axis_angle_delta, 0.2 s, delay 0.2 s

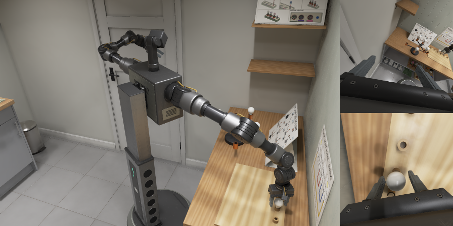R 301 -780 53, 0 0 -100, -85 53 0, 63. L 389 508 519, 59 -59 -56, -64 -76 13, 110. Base. Camera -640 -1332 1186, 44 75 -50, 85 -53 -5

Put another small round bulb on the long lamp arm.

right position: 0.0 0.0 0.0; gripper: 3.8
left position: 0.0 0.0 0.0
base: 0.0 0.0 0.0
